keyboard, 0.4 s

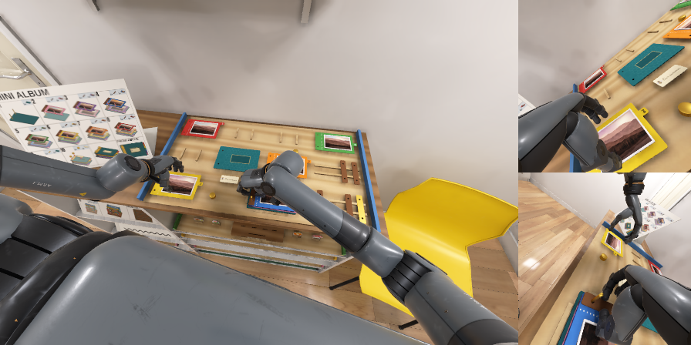R -24 619 323, 2 100 1, -94 2 34, 6, tips 16 29 108, 25 57 109, 6 45 64, -14 43 57. L -302 584 366, 0 100 0, -13 0 -99, 67, tips 17 -5 124, 27 -89 125, 6 -88 125, -16 -88 121. Base. Head 19 56. Camera 645, 0 83 56, 100 0 0

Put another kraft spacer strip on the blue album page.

R> z5 thumb 0 -4 0 index 0 5 0
